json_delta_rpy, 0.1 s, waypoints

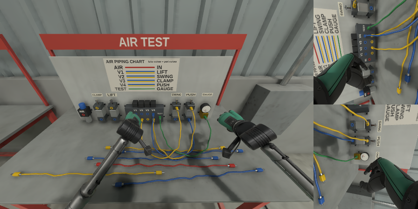R 493 -359 1026, 44 -64 -64, 87 47 13, 13, tips 15 27 124, 15 67 125, 6 43 74, -10 40 66, -22 39 60. L 498 152 1008, 35 66 -67, -88 47 0, 13, tips 16 -27 124, 15 -67 125, 6 -44 74, -10 -40 66, -22 -39 60. Base. Head 0 30. Camera 115 0 1395, 84 0 -54, 0 -100 0

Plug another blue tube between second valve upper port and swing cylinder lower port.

{"right": {"position": {"x": -20.1, "y": -70.0, "z": -20.0}, "rotation": {"roll": -2.2, "pitch": 3.5, "yaw": -16.3}, "thumb": {"thumb_x": -0.1, "thumb_y": 0.0, "thumb_z": -0.3}, "index": {"index_x": 0.2, "index_y": -0.2, "index_z": -0.5}, "middle": {"middle_x": 0.3, "middle_y": -0.1, "middle_z": 0.0}, "ring": {"ring_x": -0.1, "ring_y": 0.1, "ring_z": -0.5}, "little": {"little_x": 0.6, "little_y": 0.0, "little_z": -0.5}}, "left": {"position": {"x": -40.0, "y": 20.1, "z": -20.0}, "rotation": {"roll": 0.9, "pitch": -0.1, "yaw": 17.3}, "grip": 0.14, "thumb": {"thumb_x": 0.8, "thumb_y": 0.5, "thumb_z": 0.2}, "index": {"index_x": -0.1, "index_y": 0.2, "index_z": -0.5}, "middle": {"middle_x": -0.4, "middle_y": -0.5, "middle_z": -0.1}, "ring": {"ring_x": 0.0, "ring_y": -0.1, "ring_z": -0.5}, "little": {"little_x": 0.2, "little_y": 0.0, "little_z": 0.0}}, "base": {"forward": 0.9, "left": 0.0, "turn_left": 0.0}, "head": {"pan": 0.2, "tilt": -0.1}}
